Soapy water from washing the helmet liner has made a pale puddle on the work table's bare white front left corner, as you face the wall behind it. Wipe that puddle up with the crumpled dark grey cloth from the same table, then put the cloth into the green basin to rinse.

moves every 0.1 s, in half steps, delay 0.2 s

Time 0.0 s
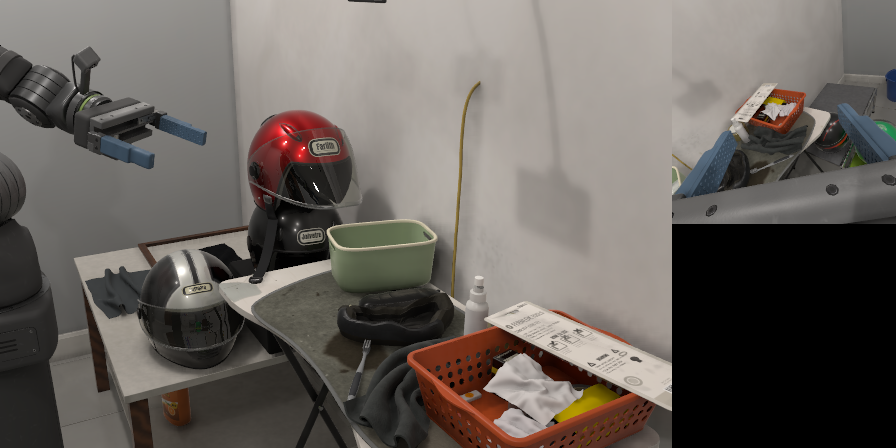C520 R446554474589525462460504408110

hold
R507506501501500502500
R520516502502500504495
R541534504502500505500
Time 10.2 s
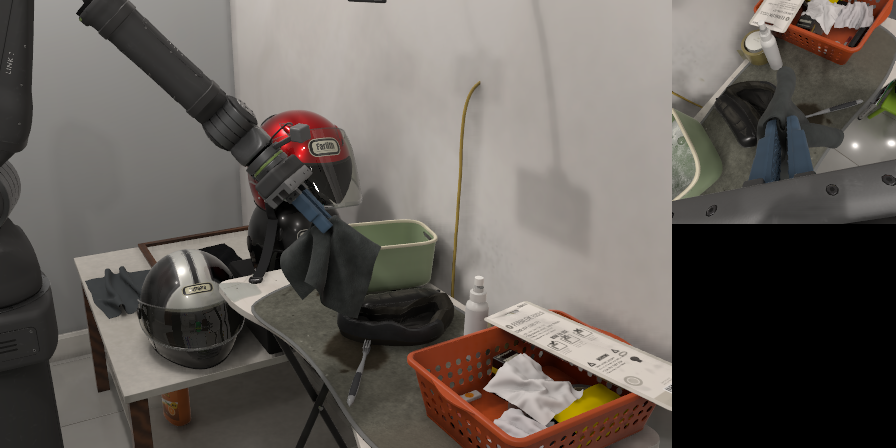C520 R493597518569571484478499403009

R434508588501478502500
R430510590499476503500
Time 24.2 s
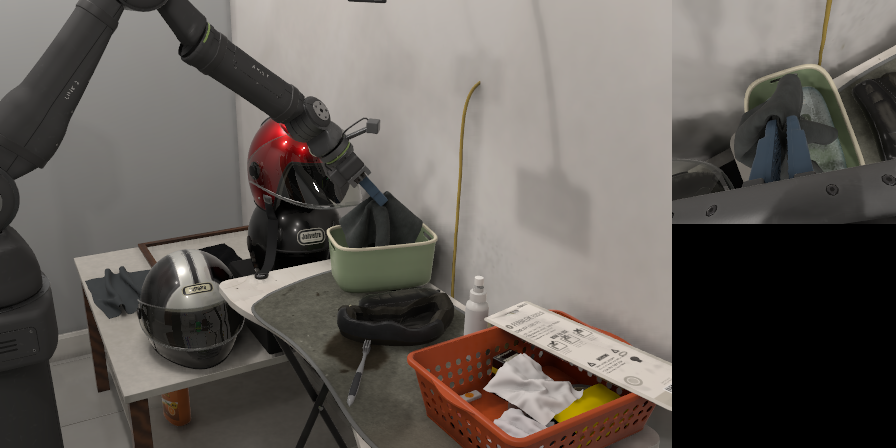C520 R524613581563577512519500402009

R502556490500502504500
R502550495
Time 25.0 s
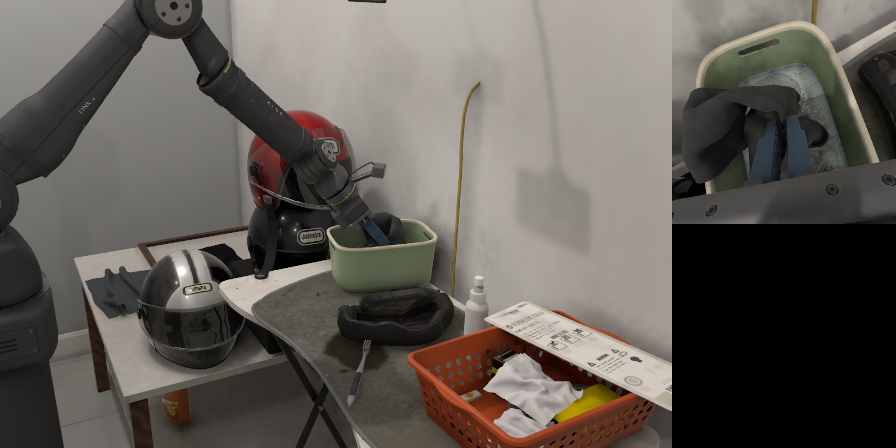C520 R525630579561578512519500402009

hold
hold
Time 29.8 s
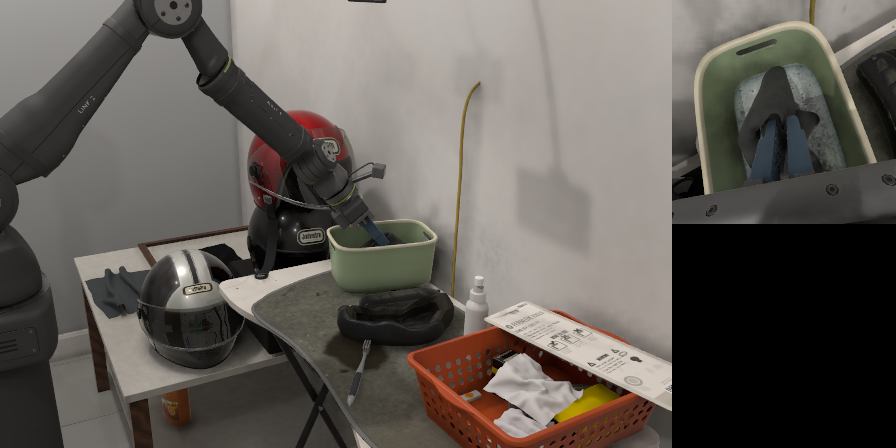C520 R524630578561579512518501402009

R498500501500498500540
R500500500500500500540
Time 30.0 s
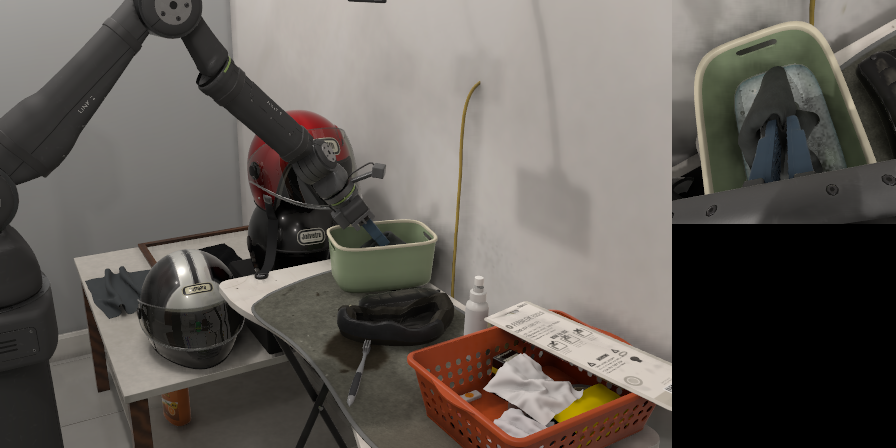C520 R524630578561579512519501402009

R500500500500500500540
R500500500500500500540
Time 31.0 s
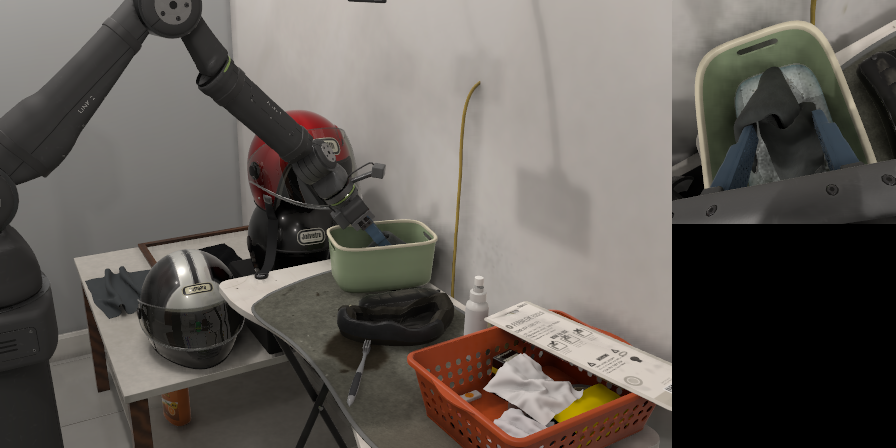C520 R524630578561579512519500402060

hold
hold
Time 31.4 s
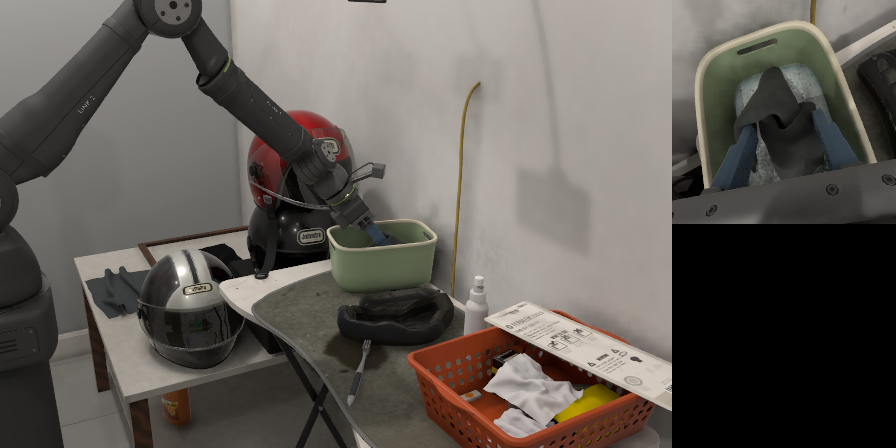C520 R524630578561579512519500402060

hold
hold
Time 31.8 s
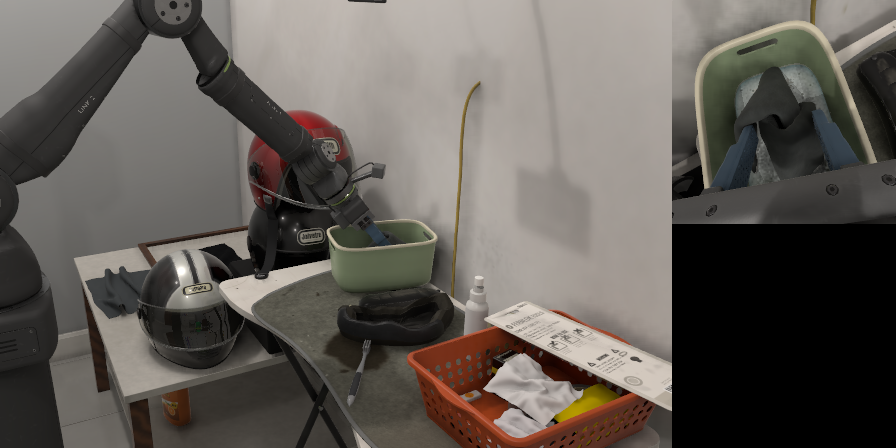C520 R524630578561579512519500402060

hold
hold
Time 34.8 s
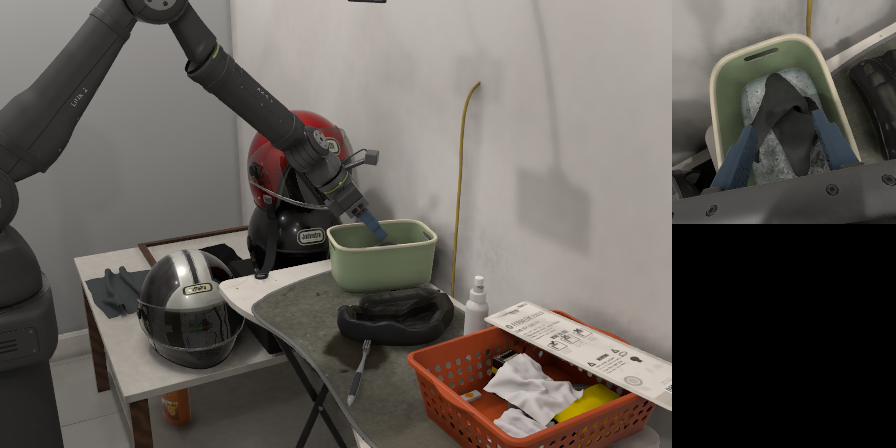C520 R520619576563577512519500402060

R447436473501500493500
R443436468501500493517
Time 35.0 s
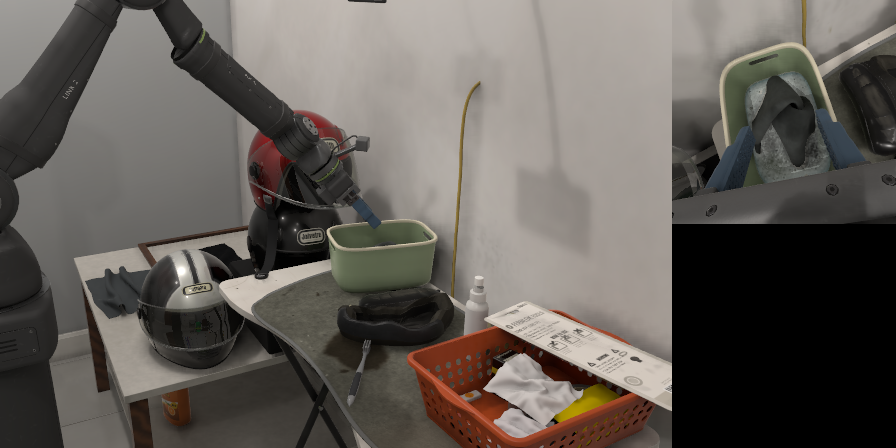C520 R515612574565575512519500402086

R445442469499500494500
R451452473500500496506
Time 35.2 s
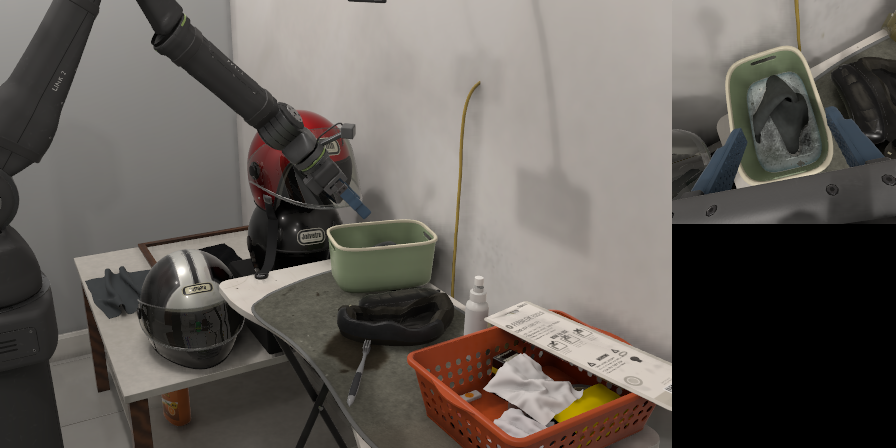C520 R509605571567573513519500402103

R466468482501500497500
R480480489
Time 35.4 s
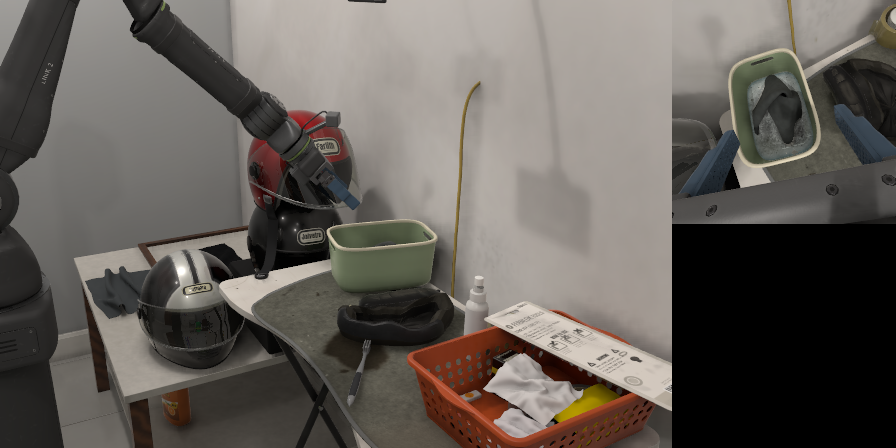C520 R504600568569572513519500402109

hold
hold
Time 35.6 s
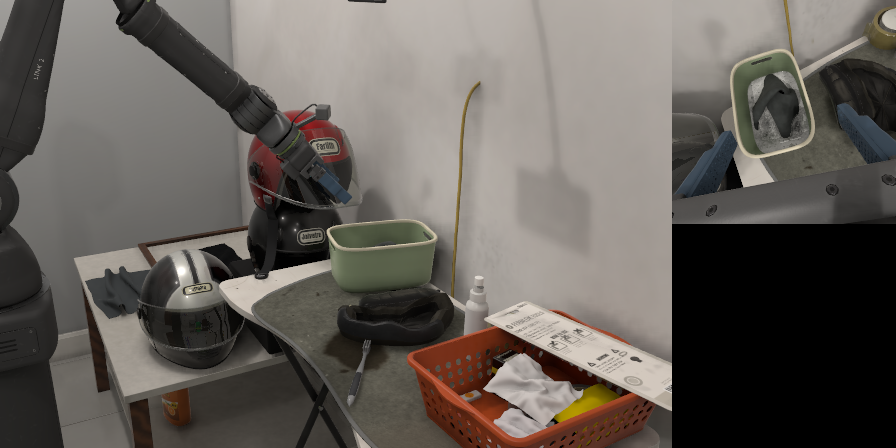C520 R501597566569571513519500402109

hold
hold
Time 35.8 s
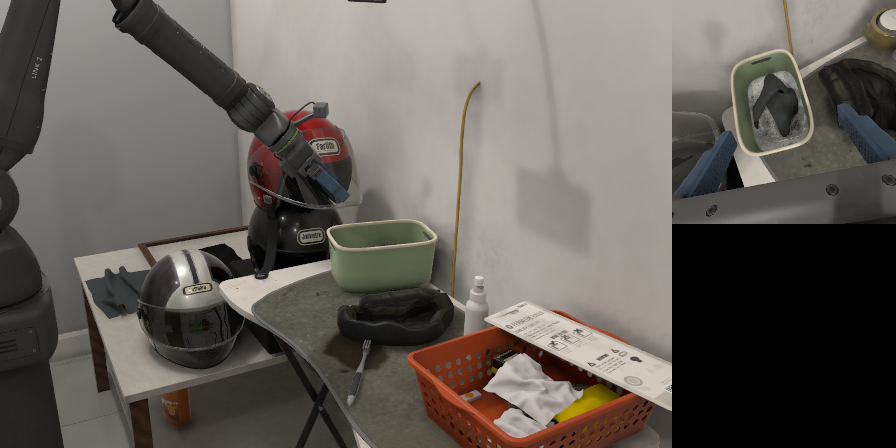C520 R501597566569571513519500402109

hold
hold
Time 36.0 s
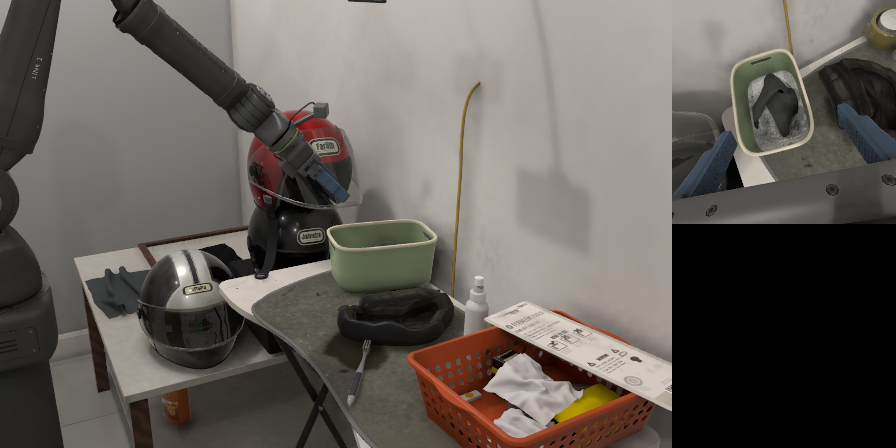C520 R501597566569571513519500402109

hold
hold
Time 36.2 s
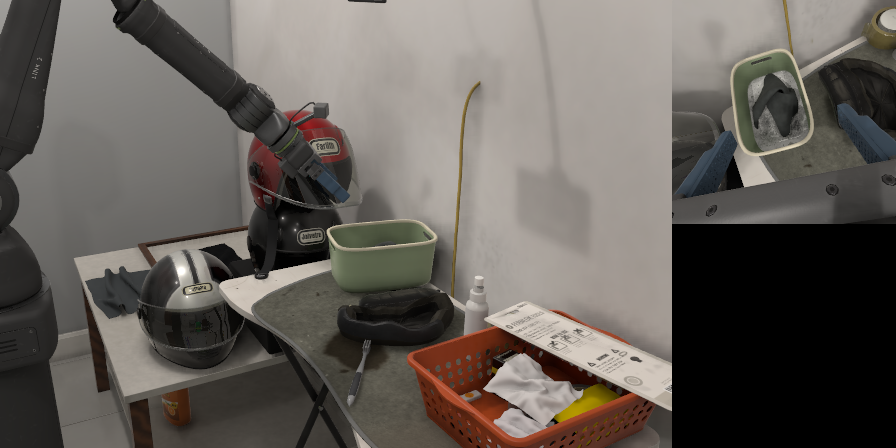C520 R501597566569571513519500402109

hold
hold
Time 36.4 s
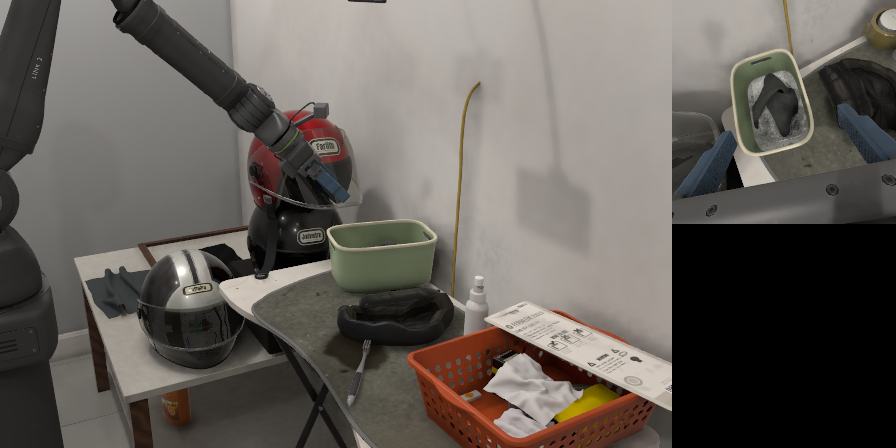C520 R501597566569571513519500402109

hold
hold
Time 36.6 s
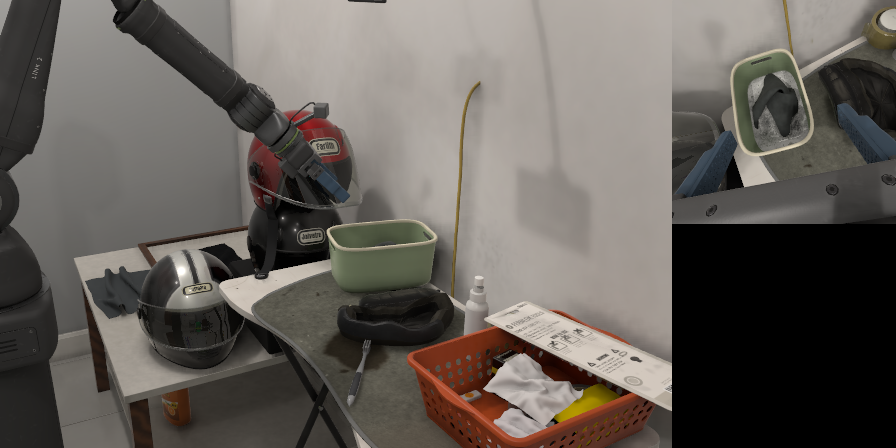C520 R501597566569571513519500402109

hold
hold
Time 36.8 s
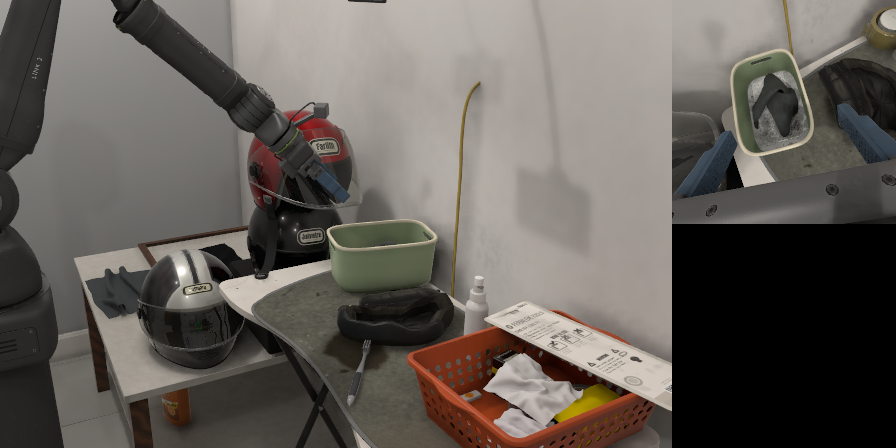C520 R501597566569571513519500402109

hold
hold
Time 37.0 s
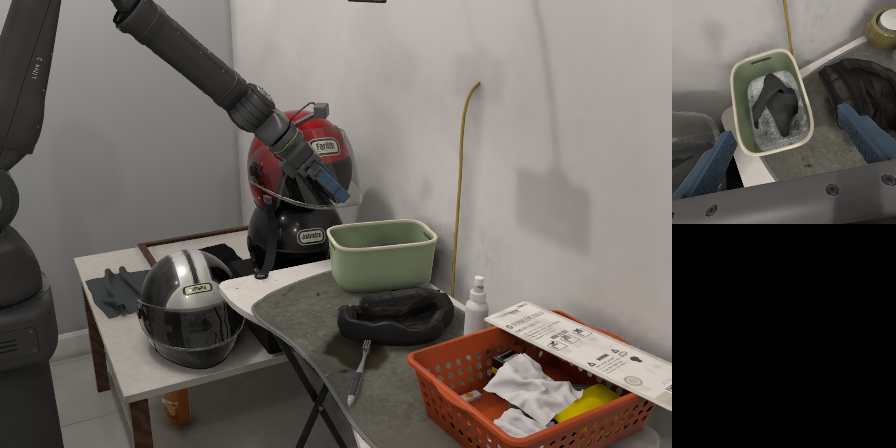C520 R501597566569571513519500402109

hold
hold
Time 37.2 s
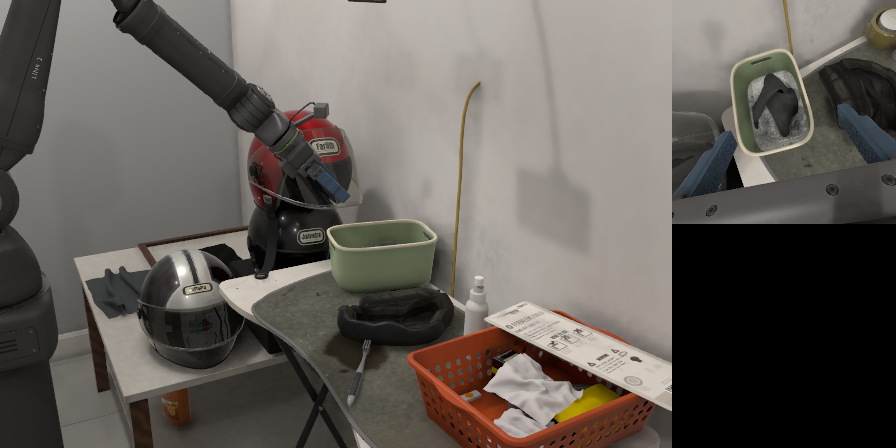C520 R501597566569571513519500402109

done
